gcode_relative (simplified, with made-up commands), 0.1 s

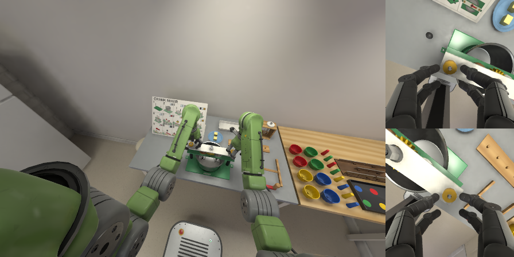R 528 -138 192, 0 0 -100, 64 -77 0, 38, tips 19 -27 146, 18 27 146, -18 27 147, -18 -27 147. L 525 118 193, 0 0 -100, 37 -93 0, 38, tips 19 27 146, 18 -27 147, -18 -27 147, -18 27 146. Base. Camera 110 17 832, 64 14 -75, 22 -98 0

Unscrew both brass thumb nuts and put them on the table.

T1 G91 G1 X0.0 Y0.0 Z-2.6 A0.0 B0.0 C0.0 S38.2
T2 G91 G1 X-0.3 Y0.2 Z-2.9 A0.0 B0.0 C0.0 S38.0
